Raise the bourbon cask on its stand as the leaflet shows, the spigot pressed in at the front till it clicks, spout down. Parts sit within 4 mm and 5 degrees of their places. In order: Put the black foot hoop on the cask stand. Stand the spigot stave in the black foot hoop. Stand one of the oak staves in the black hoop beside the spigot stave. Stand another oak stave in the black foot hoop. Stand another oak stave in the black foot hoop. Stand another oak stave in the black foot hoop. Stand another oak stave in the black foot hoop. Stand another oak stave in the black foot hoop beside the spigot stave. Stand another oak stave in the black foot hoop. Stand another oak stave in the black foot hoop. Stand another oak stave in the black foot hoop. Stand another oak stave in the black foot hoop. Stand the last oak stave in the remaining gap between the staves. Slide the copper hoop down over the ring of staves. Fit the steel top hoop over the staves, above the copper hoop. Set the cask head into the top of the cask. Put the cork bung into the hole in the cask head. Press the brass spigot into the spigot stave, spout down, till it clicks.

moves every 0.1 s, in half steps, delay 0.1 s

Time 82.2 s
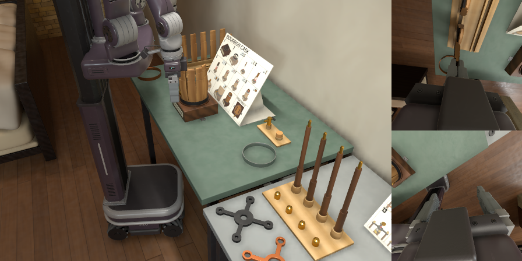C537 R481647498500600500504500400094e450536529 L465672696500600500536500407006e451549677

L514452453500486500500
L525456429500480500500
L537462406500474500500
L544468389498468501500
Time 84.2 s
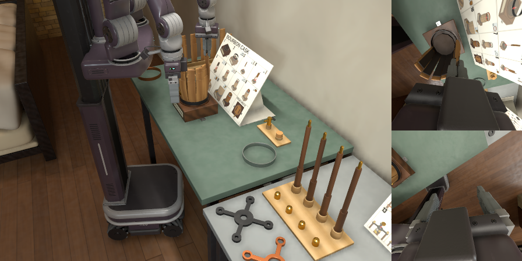C537 R481647498500600500504500400094e450536529 L511657595500600501599500485006e469550619

hold
hold
hold
hold
hold
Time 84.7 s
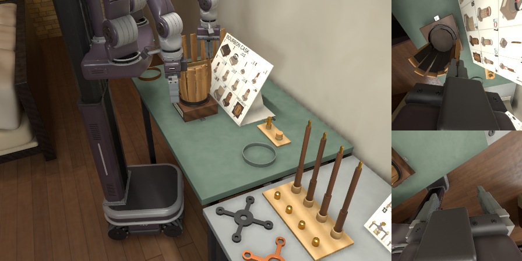C537 R481647498500600501504501400094e450536529 L513657592500600500599500488006e470551617

L497496503
L497496505
hold
L497498503500498500500
hold
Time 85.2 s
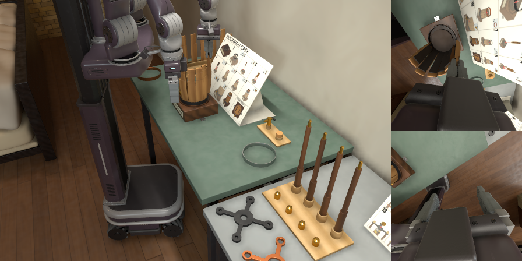C537 R481647498500600501504501400094e450536529 L513657592500600500599500488006e470551617

hold
L496500499
L491502499
L489502499
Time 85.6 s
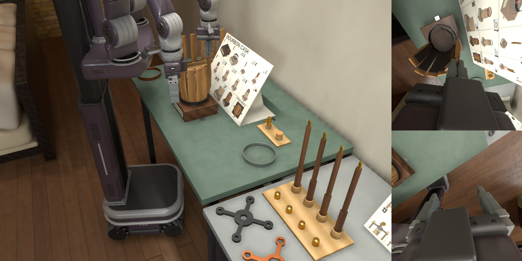C537 R481647498500600501504501400094e450536529 L512657592500600500599500489006e470551617

L489502497
L489502497
L489504497
L492506501
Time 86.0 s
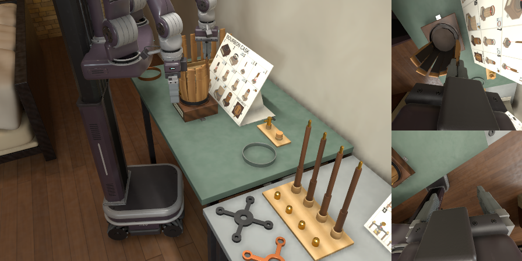C537 R481647498500600501504501400094e450536529 L510658591500600500599500489006e469551617

L494508502
L496508501
L498508501
L499508503
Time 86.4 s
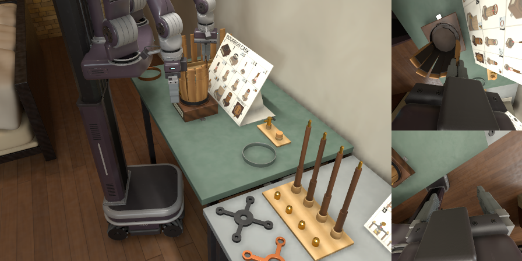C537 R481647498500600501504501400094e450536529 L510660591500600500599500489006e470552616

L499508503
L499508503
L498508501499500498500
L498510501
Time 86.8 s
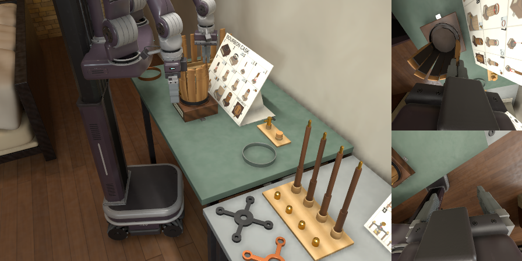C537 R481647498500600501504501400094e450536529 L510663591500600500599500489006e471553615

L498510501
L498508501
L498508501
L499508503
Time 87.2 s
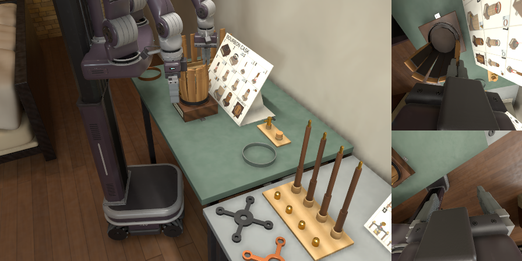C537 R481647498500600501504501400094e450536529 L510665590500600500599500489006e472554614

L497508503
hold
L497498503
L499498503
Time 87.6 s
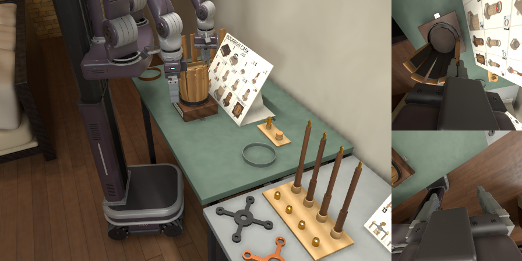C537 R480647498500600500504501400094e450536529 L510666590501600500599499489006e472555614

hold
hold
hold
hold
L497498503500500500510
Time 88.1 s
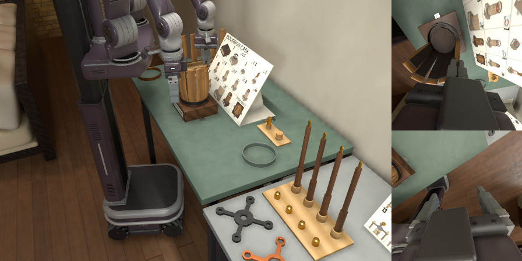C537 R481647498500600500504501400094e450536529 L510666590500600500599500489006e472555614

hold
hold
hold
L496498501500500500508
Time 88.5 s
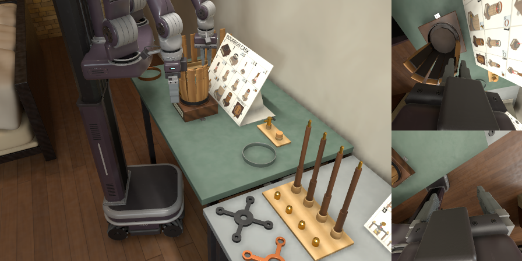C537 R481647498500600501504501400094e450536529 L510666590500600500599500489016e472555614

L490498503
L489500504
hold
L496498501
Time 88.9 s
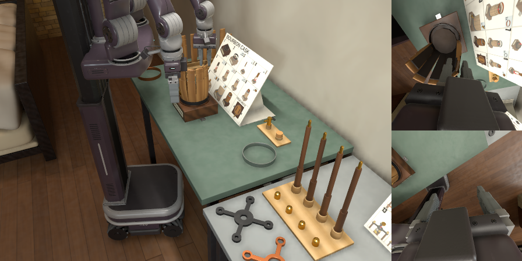C537 R481647498500600500504501400094e450536529 L508666591500600500599500489024e472554614

hold
hold
L499484503
L497470505
L493470519498506501500
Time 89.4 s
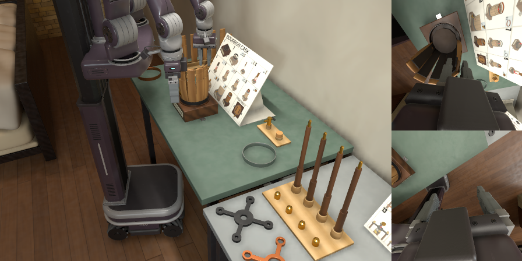C537 R481647498500600501504501400094e450536529 L508665590500600500599500489024e471554614

L488478540500512500500
L479486572500520500500
L473492599500528500500
L468498617500532500500
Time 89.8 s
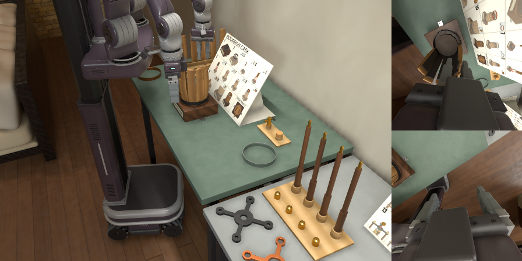C537 R481647498500600501504501400094e450536529 L506660599500600500598500480024e467549620

L464502625500534500500
L464506625500534500500
L465508627503536501500
L466510624503536501500
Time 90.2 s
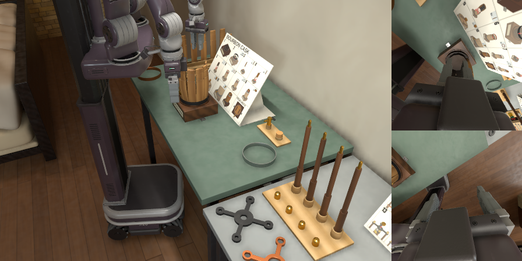C537 R481647498500600501504501400094e450536529 L500660624501600498590499457024e463544634

L466512624502536499500
L465516627502536499500
L464516625502534499500
L464518625504534501500
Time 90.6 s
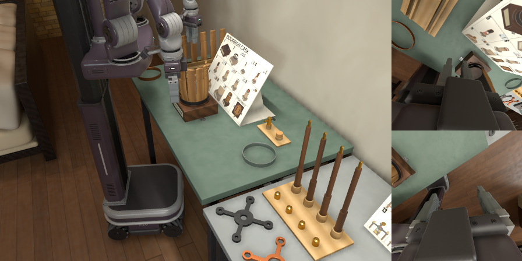C537 R481647498500600501504501400094e450536529 L493663650501600498576498435024e462544648

L466518624504536501500
L466520624504536501500
L468522624503534501500
L469522619502532499500
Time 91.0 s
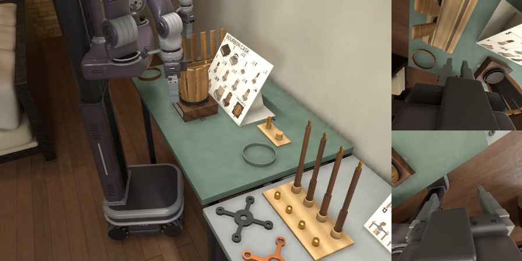C537 R481647498500600501504501400094e450536529 L486667676501600498557498418024e461547663

L470522610504530499500
L476516583504524501500
L485510553504516501500
L493504525
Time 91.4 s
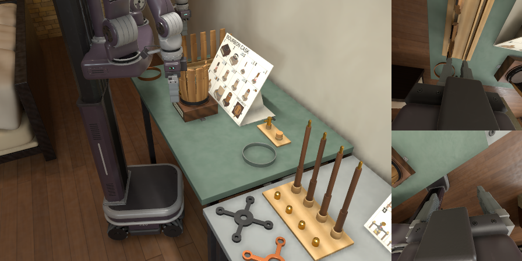C537 R481647498500600500504500400094e450536529 L480672699501600498538498407024e459552677

hold
hold
hold
hold
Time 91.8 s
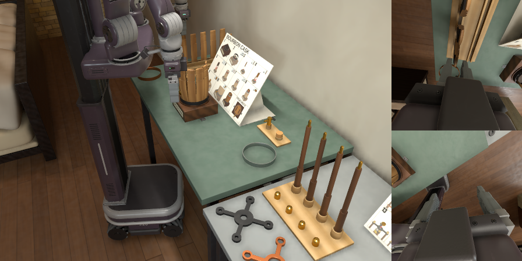C537 R481647498500600500504500400094e450536529 L480672702501600499535499406024e459553679

hold
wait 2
L499500498
hold
hold
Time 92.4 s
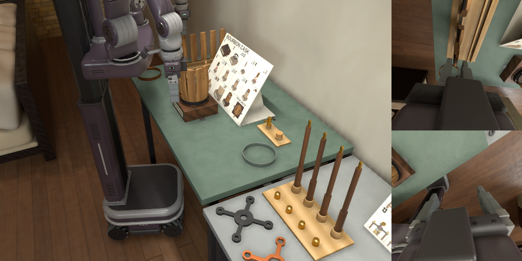C537 R481647498500600500504500400094e450536529 L480672702501600500535499406024e459553679

hold
L496508499
L495518497501500502500
L495522497
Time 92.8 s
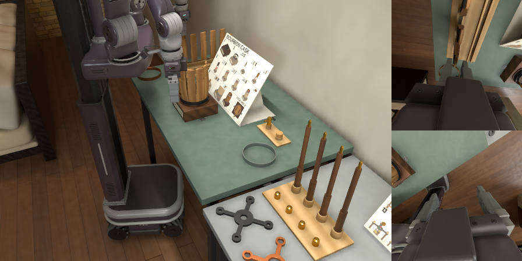C537 R481647498500600500504500400094e450536529 L479674701500600500535499406024e459553679

L497522499
hold
hold
hold
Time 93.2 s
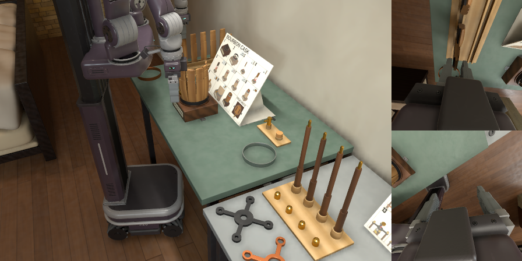C537 R481647498500600500504500400094e450536529 L479678701500600500535500406024e461556681

L498500501500500500476
hold
hold
hold
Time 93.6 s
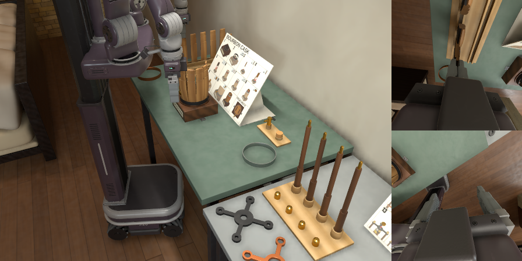C537 R481647498500600500504500400094e450536529 L479678701500600500535500406006e461556681

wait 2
L499482498
L499464498
L500450494500504500500
L499444484500508500500
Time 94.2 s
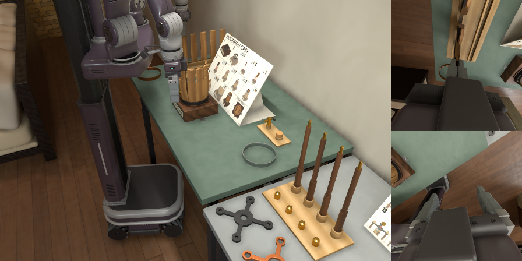C537 R481647498500600500504500400094e450536529 L479673701500600500535500406006e459554679

L498446469500516500500
L497452451500528500500
L498458423500544500500
L498462396498558501500
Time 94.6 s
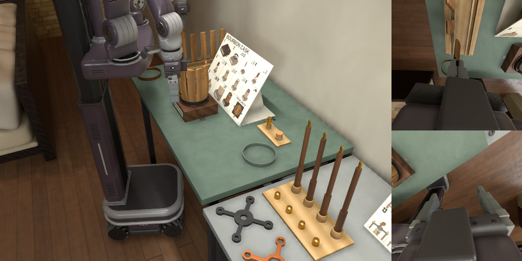C537 R481647498500600500504500400094e450536529 L479662693500600501520501402006e454545670

L496468377496568499500
L496474371496574499500
L496482369498576501500e478478438
Re503498497 L498488368496576501500e489482445
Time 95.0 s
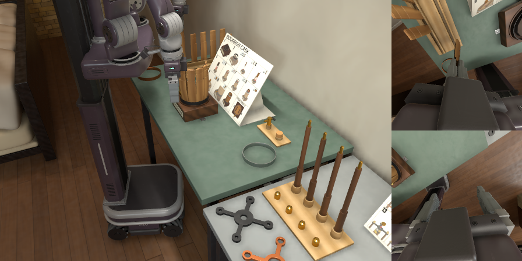C537 R480647498500600500504500400094e450536529 L479656667500600502470502405006e448539654

L498494370496574499500
L498498368496574501500
L498498368496576501500
L497498367494576502500
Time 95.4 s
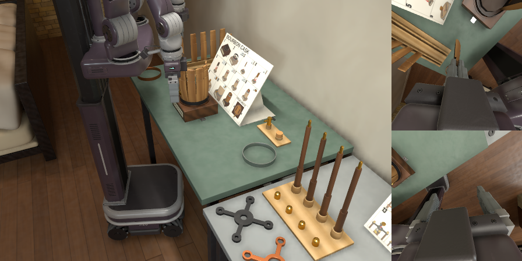C537 R481647498500600500504500400094e450535529 L479655640500600503425502434006e446536642

L497500367494576502500
L498500368494574502500
L497506379494568502500
L498510396496560501500
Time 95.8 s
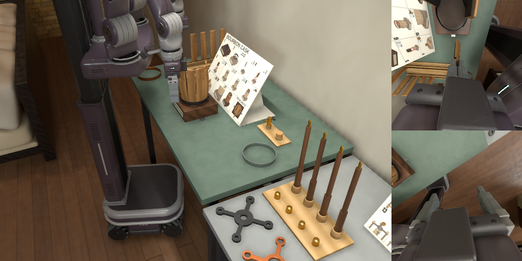C537 R480647498500600500504500400094e450535529 L478655612500600502402501482006e448537631

L499510425496544501500
L499508452496528501500
L499504477496514499500
L498500494497506499500
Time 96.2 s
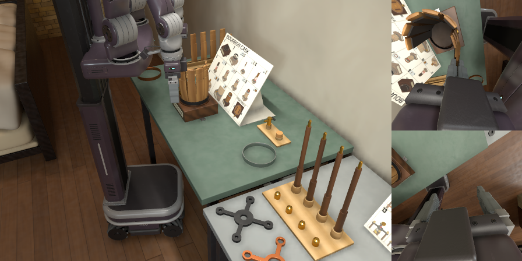C537 R481647498500600500504500400094e450535529 L478657597500600501401500511006e451540622

hold
hold
hold
L504502499
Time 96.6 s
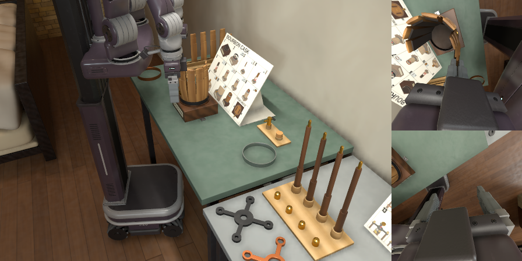C537 R480647498500600500504500400094e450535529 L478657597500600500401500512006e451540621

L507504496
hold
hold
hold
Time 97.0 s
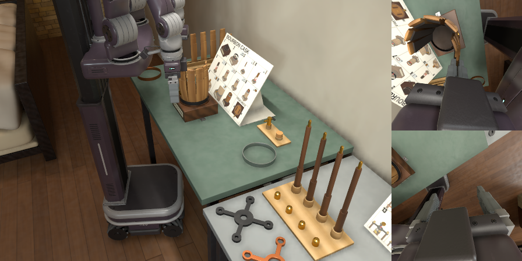C537 R481647498500600501504501400094e450535529 L479658596500600500401500512006e452541620

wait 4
L499498504
hold
hold
hold
L500500500
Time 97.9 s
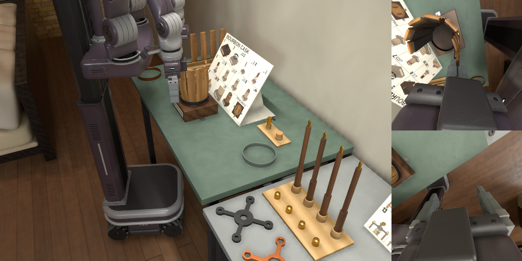C537 R481647498500600500504501400094e450535529 L479657596500600500401500512006e452541621

L501504497
L501506497502500499500
L501506497
L502508499
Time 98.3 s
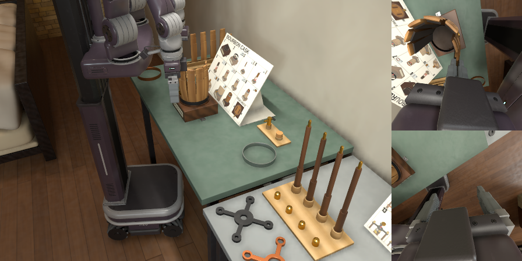C537 R481647498500600500504500400094e450535529 L480659595500600501401500512006e453542619

L500510500
L499510503
L499508503
L499510503
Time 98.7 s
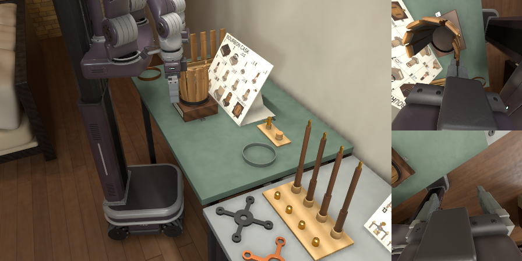C537 R481647498500600500504501400094e450535529 L480661595500600501401500512006e454543618

L498510501
L498510501
L498508501
L498510501
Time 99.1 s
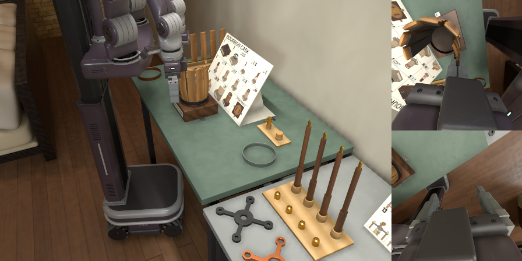C537 R481647498500600500504501400094e450535529 L480663595500600501401500512006e455544617

L498510501
L499508503
L499508503
L499506503
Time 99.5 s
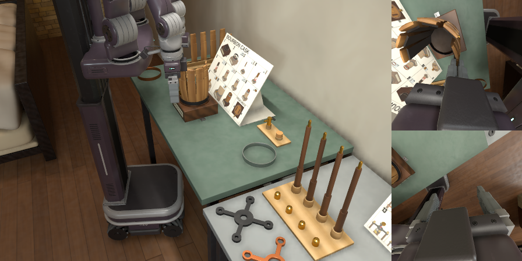C537 R481647498500600500504501400094e450535529 L480665595501600501401500512006e457546615

L499498503
hold
hold
hold
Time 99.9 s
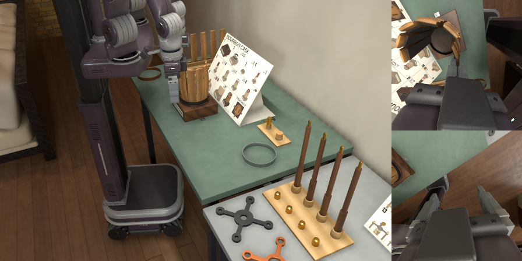C537 R481647498500600501504501400094e450535529 L480665595501600501401500512006e457546615

hold
hold
L499500503500500500510
hold
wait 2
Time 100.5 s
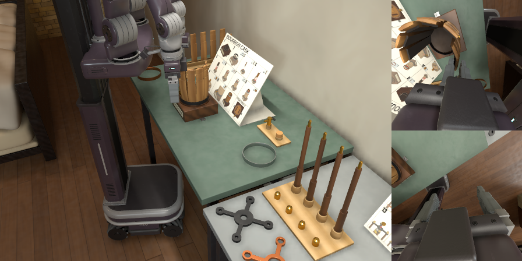C537 R481647498500600500504501400094e450535529 L480666595500600501401500512016e457546615

L501498502500500500508
L504498501
L506498500
L504498501
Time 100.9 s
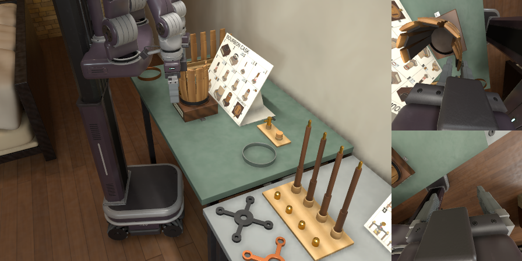C537 R480647498500600500504501400094e450535529 L480666595500600501401500512024e457546615

hold
hold
L499500503
hold
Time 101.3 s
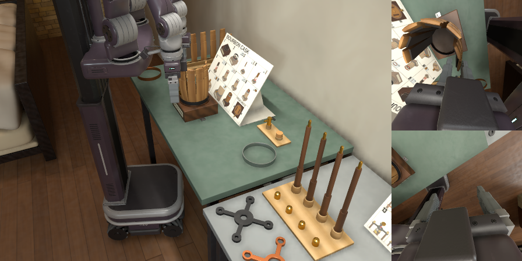C537 R481647498500600501504501400094e450535529 L481665595500600501401500512024e457546615

L499492503
L499476503
L499470511499496498500
L500476527500488500500
